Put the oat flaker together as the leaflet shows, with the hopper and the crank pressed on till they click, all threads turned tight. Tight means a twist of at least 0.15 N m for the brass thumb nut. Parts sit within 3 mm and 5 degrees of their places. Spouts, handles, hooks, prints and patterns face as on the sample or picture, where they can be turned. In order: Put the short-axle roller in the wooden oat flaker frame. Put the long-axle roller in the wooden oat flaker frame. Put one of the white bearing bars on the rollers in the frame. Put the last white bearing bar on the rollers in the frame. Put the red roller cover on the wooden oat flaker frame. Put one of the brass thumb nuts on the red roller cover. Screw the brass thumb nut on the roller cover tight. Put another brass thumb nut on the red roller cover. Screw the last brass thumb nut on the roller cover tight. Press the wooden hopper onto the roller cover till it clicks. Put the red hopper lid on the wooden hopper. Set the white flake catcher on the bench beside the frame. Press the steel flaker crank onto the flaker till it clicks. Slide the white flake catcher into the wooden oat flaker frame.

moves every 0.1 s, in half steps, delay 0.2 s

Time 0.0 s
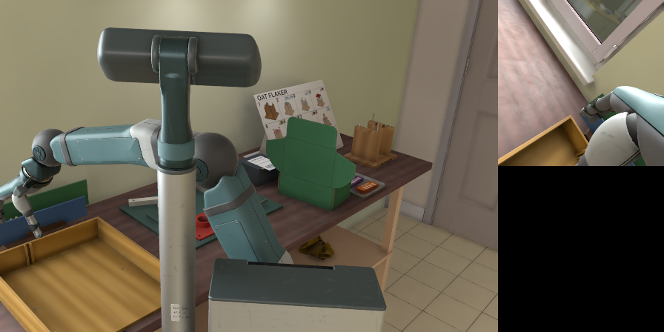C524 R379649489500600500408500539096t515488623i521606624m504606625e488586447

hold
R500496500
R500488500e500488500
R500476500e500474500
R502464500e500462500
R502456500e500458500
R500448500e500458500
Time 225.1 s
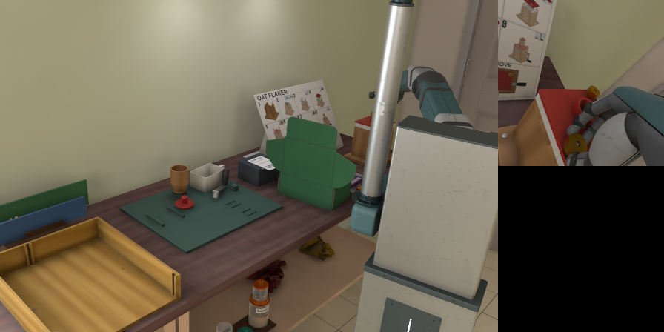C524 R641658733491599508516493598017t509530624i526561625m504564625e641590613

R506496501507524521500
R504494501504520518500t519538481i492477488m501485494
R502494504503514512500t519538481i489477488
hold
Rt524538480i495475487
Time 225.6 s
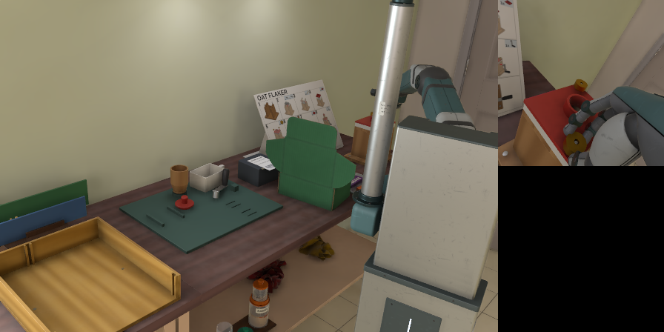C524 R641658732476596515538495592014t507532623i530559624m504564625e642586612

hold
hold
Rt516532488i500480492m500490496
Rt506512498i501493498m500497499
R500498500t499500500i501501500m500502500
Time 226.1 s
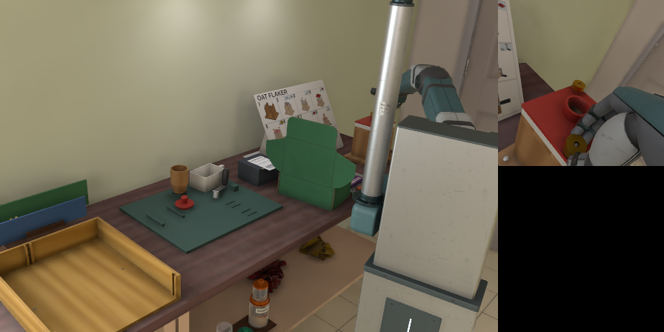C524 R641658733474595516540495591018t508530623i520563625m504563625e642586612

Rt499497500i499503500m501504500
Rt500496499i499505500m501505500
Rt506490500i499510499m500511500
R502500500t509491500m500510500
R504500500t507495501i500504500m500504500
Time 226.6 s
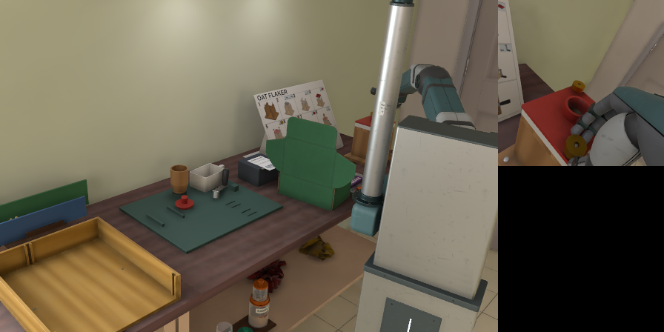C524 R641658733474595517541495591025t505527623i521566626m504567625e642586611

Rt504500501
hold
hold
Rt501501500
hold
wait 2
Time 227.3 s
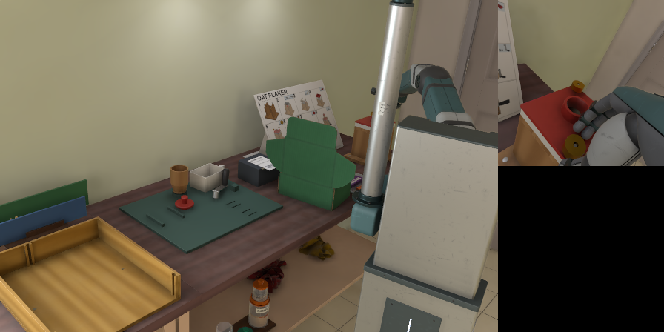C524 R641658733474595517541495591038t515520624i521573625m504573625e642586611

hold
R498500500
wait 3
R498498500499490490500
R496498500496478480500
R496500500495474478500
R496500500495474478500
